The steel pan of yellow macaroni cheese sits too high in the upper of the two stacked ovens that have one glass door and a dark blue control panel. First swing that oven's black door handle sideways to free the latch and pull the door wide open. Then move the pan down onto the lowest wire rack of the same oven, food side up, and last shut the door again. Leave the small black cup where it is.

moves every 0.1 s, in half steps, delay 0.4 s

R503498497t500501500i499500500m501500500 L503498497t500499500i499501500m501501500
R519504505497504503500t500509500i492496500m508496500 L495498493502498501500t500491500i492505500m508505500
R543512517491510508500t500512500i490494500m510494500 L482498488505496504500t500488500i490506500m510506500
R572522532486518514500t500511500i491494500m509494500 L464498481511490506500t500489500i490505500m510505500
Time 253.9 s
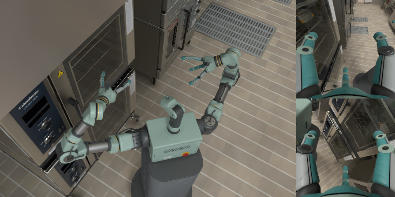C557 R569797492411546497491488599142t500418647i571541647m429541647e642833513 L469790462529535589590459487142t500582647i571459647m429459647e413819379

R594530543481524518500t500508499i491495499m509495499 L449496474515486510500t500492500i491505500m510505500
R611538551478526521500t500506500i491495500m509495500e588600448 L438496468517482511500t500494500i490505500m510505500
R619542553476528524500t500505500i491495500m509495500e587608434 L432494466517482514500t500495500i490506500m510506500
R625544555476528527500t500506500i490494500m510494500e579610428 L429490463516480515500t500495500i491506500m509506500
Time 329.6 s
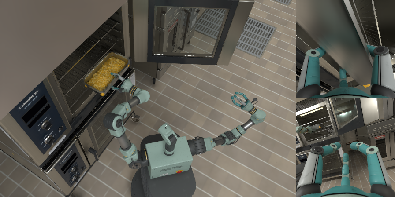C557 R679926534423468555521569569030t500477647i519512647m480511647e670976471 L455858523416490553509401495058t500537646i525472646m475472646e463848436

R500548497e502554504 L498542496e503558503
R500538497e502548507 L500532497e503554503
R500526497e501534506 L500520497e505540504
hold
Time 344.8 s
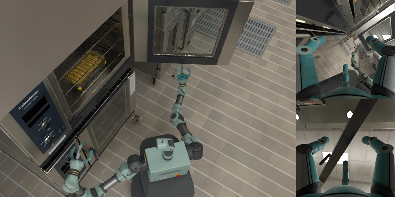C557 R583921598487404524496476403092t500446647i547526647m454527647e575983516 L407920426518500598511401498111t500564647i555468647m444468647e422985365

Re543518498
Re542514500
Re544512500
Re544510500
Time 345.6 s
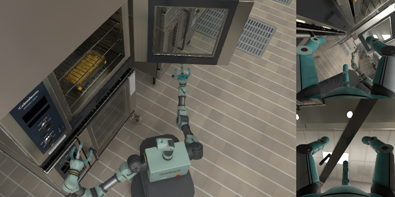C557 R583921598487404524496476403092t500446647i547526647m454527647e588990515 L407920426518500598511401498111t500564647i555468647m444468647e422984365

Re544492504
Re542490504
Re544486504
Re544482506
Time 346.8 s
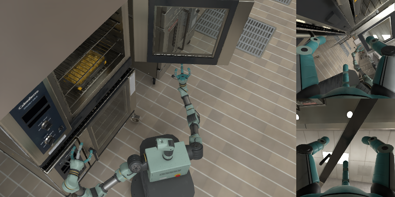C557 R583921598487404524496476403092t500446647i547526647m454527647e609987517 L407920426518500598511401498111t500564647i555468647m444468647e422985365

R503412496
R502420498
R502436498
R503456496
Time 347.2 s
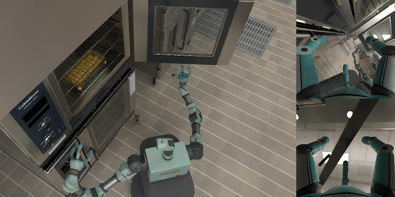C557 R583917598487404524496476403092t500446647i547526647m454527647e613983518 L407920426518500598511401498111t500564647i555468647m444468647e422985365

R503472490
R502486484
R497498475502504500500
R490506468506508503500
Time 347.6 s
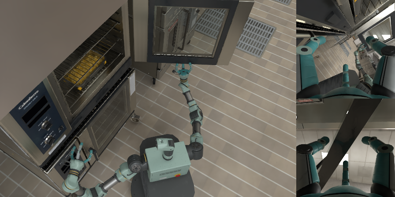C557 R583904598487404524496476403092t500446647i547526647m454527647e613978520 L407920425518500598511401498111t500564647i555468647m444468647e422985365

R484508457510512503500
R475506448514514504500t500504500
R467504437518518505500
R458504429520522505500t500506500e469536488
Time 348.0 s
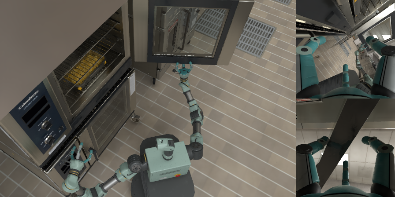C557 R583901597487404524496476403093t500444647i547526647m454527647e614978519 L407920426518500598511401498111t500564647i555468647m444468647e422985365

R449504420523528505500t500507500
R442506413525530506500t500508500
R432506408530534504500
R426506407530536504500t500508499
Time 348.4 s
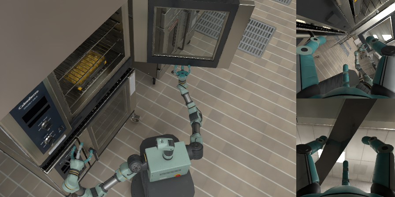C557 R580903590490402519489482402094t500442647i547526647m454527647e612984518 L407920426518500598511401498111t500564647i555468647m444468647e422985365

R422504406532536503500t500508499
R420502410530536502500
R417500414530536500500t500507500
R416498419530536500500
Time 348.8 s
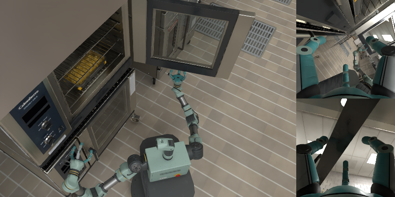C557 R571904577495400508473494404093t500444647i547526647m454527647e606990516 L407920426518500598511401498111t500564647i555468647m444468647e422985365

R418496426528536500500e448494499
R417496432528536500500t500502500
R418496436527536498500t500499500
R418494440525534497500t500496500
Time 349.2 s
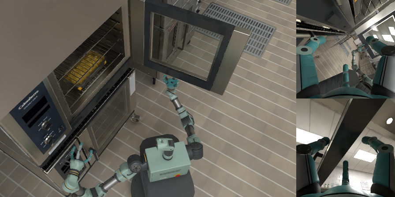C557 R558905563496400493454508411090t500448646i547526647m454527647e596993514 L407920425518500598511401498111t500564647i555468647m444468647e422985365

R417494444523534497500t500495501
R415494445523534497500t500496500
R415494447523534495500
R414494451521532495500t500499500
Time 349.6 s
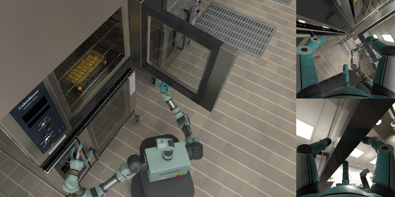C557 R544905551493403478438521425088t500451646i547526647m454527647e587992514 L407920425518500598511401498111t500564647i555468647m444468647e422984365

R414494453519532495500
R413494457519532495500
R411494459519532497500
R411492461519532497500e465470501
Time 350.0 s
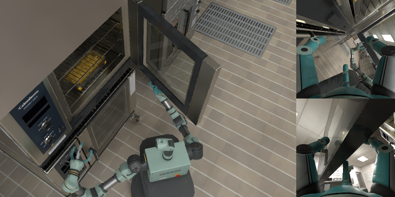C557 R530904543486406468425531441091t500446646i547526647m454527647e580991513 L407920426518500598511401498111t500564647i555468647m444468647e422984365

R408494463517530496500e465468501
R408492465517530494500t500503500
R412494467515528494500t500505500
R417494472515526494500t500506500
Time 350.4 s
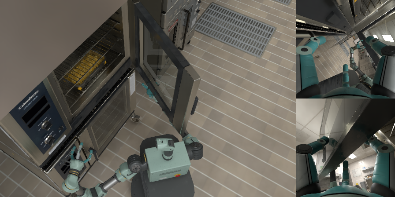C557 R516904536477410462417538459093t500444647i547526647m454527647e573988513 L407920426518500598511401498111t500564647i555468647m444468647e422984365

R426494477513524496500t500506500
R434494483510522497500
R441496486508520497500t500500501
R449496489508516497500t500498500
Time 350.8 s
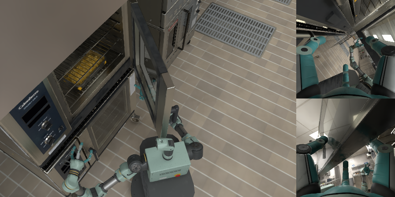C557 R501904531469414459413543477094t500443646i547526647m454527647e567983513 L407920426518500598511401498111t500564647i555468647m444468647e422984365

R459494490506512499500m499496500
R467494491504510499500
R477494493504508501500m500494500
R483492494502506500500i498498500m501495500
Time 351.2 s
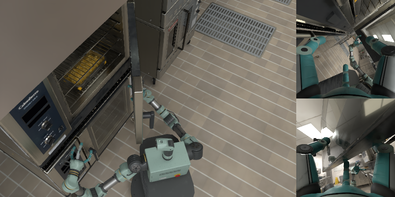C557 R488904528462418458412546491091t500448647i547526647m454531647e560979511 L407920425518500598511401498111t500564647i555468647m444468647e422984365

R493492495502504500500
Ri497497500
Ri497496500
Ri497496501m502497500
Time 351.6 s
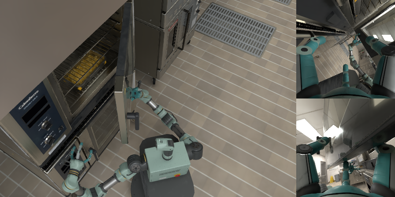C557 R481904527458420457412547498095t500446647i549529646m452528647e557977510 L407920426518500598511401498111t500564647i555468647m444468647e422984365

hold
hold
R505514495499500492500t500507500i500498500m502501500
R503534494497502481500t500511500i500499500
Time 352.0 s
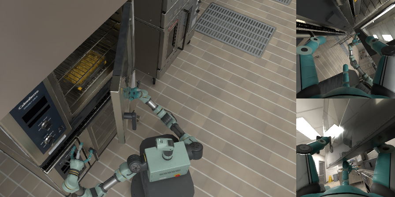C557 R479904527457420457412547500093t500446646i547529646m452526646e556976510 L407920426518500598511401498111t500564647i555468647m444468647e422984365

R499548496496502471500t500512500m501502500
R496548499495502467500t500512500
R492538497491500462500t500512500
R489526494488498460500t500501500i498499500m502499501
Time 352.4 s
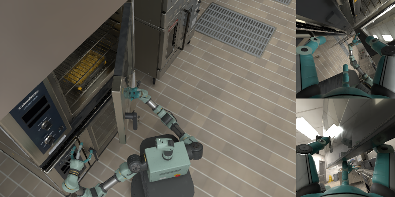C557 R480904526457421457412548500091t500448647i546527647m452525646e556976510 L407920426518500598511401498111t500564647i555468647m444468647e422984365

R483516494486496458500t500506498i492495499m509495500
R477508493484496457500t500506498
R477500493482496457500t500508498i493496499m507495499
R478496495480496459500
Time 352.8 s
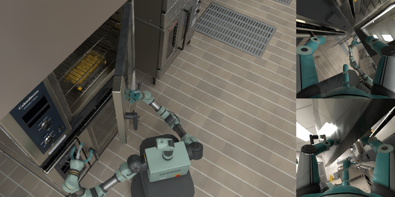C557 R479911526444428460421561499084t500458647i546526647m453527646e564982512 L408920426518500598511401498111t500564647i555468647m444468647e422984365

R480492495478496458500t500509499i495498500m505497500
R482490495475496460500t500507500i495498500m505497500
R484488496475498460500t500507500i494497500m506497500
R484488496473498460500t500507499i493496499m507496499
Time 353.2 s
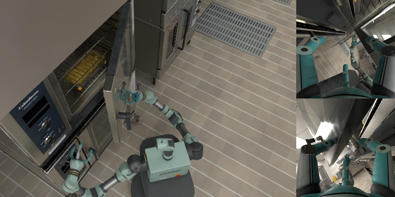C557 R475914525430439464437577491071t500460646i539522646m461523646e572980516 L407920425518500598511401498111t500564647i555468647m444468647e422984365

R484486498473500462500t500503501i496497501m505498501
R484486498471500462500t500502501i491495501m509495501
R484486500471500462500t500502501i492495501m509495501
R484484502469500463500t500504500i491495500m509495500
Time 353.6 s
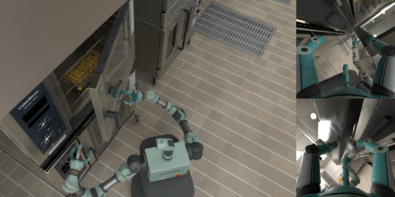C557 R471914525418452470456587479056t500469646i534520646m466519646e579972520 L407920425518500598511401498111t500564647i555468647m444468647e422984365

R484484502466500467500i496497500m505497500
R482484501466500471500i497498499m504498499
R479484503465500475500t500510496i487492494m514492493
R479484503465500479500t500500501i499499500m501500500
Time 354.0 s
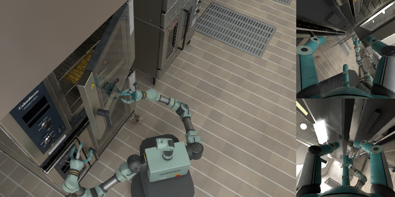C557 R468912525409466476476590465041t500474646i526515647m475515647e585958524 L407920426518500598511401498111t500564647i555468647m444468647e422984365

R479486503466498483500t500503499i495497498m505497498
R480488501465498487500t500495502i505503503m493504503
R480490501467498489500
R480490501469500492500
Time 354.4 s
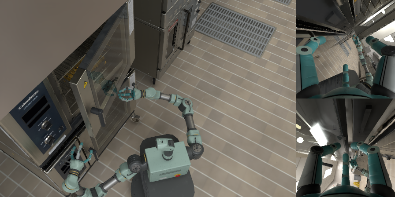C557 R464911526404478480491585448026t500479645i519511645m483510645e587943524 L407920426518500598511401498111t500564647i555468647m444468647e422984365

R477488503475502494500t500497502
R477486503480502497500t500496502
R479480503484504498500t500496502
R481478503486504498500
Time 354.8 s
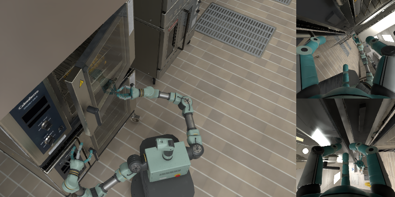C557 R461909527403482483498574432025t500480645i518510646m482510646e585936523 L407920426518500598511401498111t500564647i555468647m444468647e422984365

R481474503490504499500
R483474506496506499500t500500499
R483474506498506500500t500501499
R483476506500506500500
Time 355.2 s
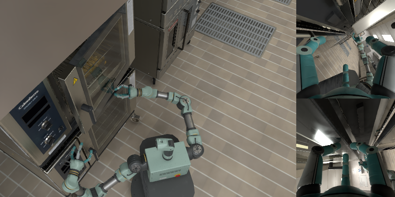C557 R457908528402483487499564423030t500477647i519511646m480512646e582933522 L407920426518500598511401498111t500564647i555468647m444468647e422984365

R485478506500506500500t500501500
R485482504500506500500
R485486506500508500500
R487490506
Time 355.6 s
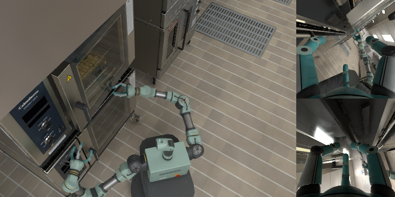C557 R454904529402483490498561421030t500476647i519511646m480512646e579929521 L407920425518500598511401498111t500564647i555468647m444468647e422984365

R487494506500506502500
R487496504500506502500
R487498504500506500500
R489496505500506500500
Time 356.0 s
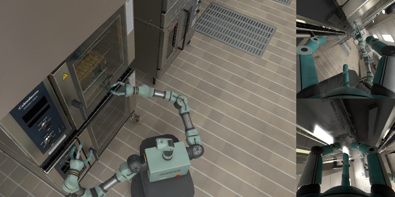C557 R451901530402483493495561421030t500477646i519511646m480512646e576926519 L407920426518500598511401498111t500564647i555468647m444468647e422984365

R489496505500506500500
R489498505
R489498505500504500500
R491498505
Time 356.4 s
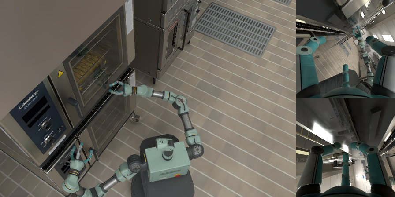C557 R448901531402483497492561421030t500477646i519511646m480512646e574926519 L407920426518500598511401498111t500564647i555468647m444468647e422984365

hold
Rt500497501
Rt500496502
hold
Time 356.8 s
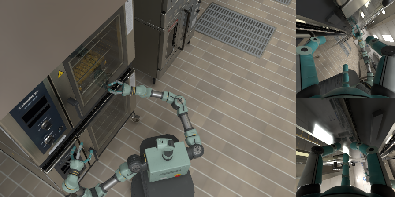C557 R446901532401483499490561421029t500478646i519511646m480512646e572925518 L407920425518500598511401498111t500564647i555468647m444468647e422984365

Rt500495502
Rt500494503
R508504499t500484503i508505500m492504500
R529510496t500472502i515509500m485508500
R553514495t500468501i517510500m484509500
R576516495t500469499i512507500
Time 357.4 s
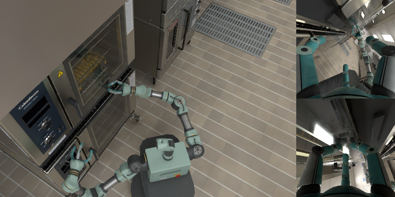C557 R446900533402483500489561421028t500480645i519511646m480512646e571925518 L408920425518500598511401498111t500564647i555468647m444468647e422984365

R586516490t500487499
R589516486t500505500
R587518484t500512501
R585518486
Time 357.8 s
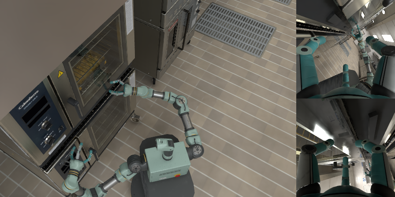C557 R450903532401483500490561421067t500453647i534519647m466519646e575926519 L407920425518500598511401498111t500564647i555468647m444468647e422984365

R581518487t500505500
R570514490
R552510491t500501500
Rt500501500
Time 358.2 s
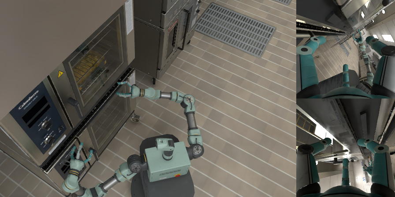C557 R464906530401483500489561421072t500453647i537521647m463521646e589928522 L407920426518500598511401498111t500564647i555468647m444468647e422984365

hold
hold
hold
hold
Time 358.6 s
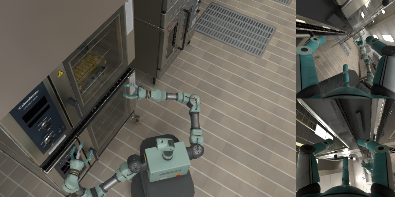C557 R474908529401483500490561421070t500456647i537521647m463521646e601930523 L407920426518500598511401498111t500564647i555468647m444468647e422984365

hold
hold
hold
hold
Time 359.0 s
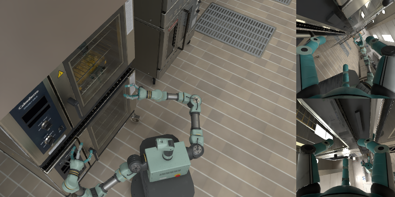C557 R475909529401483500490561421070t500457647i537521647m463521646e602931524 L407920426518500598511401498111t500564647i555468647m444468647e422984365

hold
hold
hold
hold
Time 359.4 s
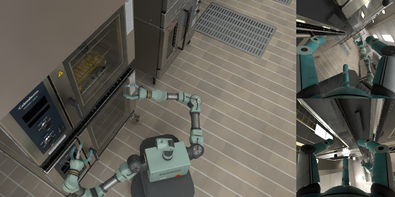C557 R475909529401483500490561421070t500457647i537521647m463521646e602931524 L407920426518500598511401498111t500564647i555468647m444468647e422984365

done
